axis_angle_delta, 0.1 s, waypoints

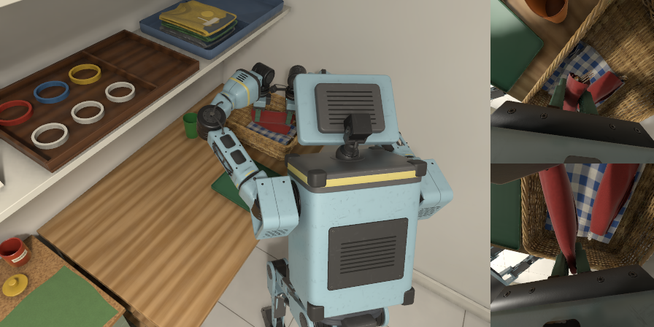R 545 46 955, -2 1 -100, 97 -25 -2, 13. L 581 173 954, -1 0 -100, 97 -24 -1, 23. Base. Camera -480 488 1867, 65 -17 -74, -18 -98 7

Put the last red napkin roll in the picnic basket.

right position: 0.0 0.7 -0.2; rotation: 0.06 0.20 -0.98 4.9; gripper: 1.2
left position: 1.2 0.4 -0.1; rotation: 0.05 0.20 -0.98 4.9; gripper: 2.2
base: 0.0 0.0 0.0
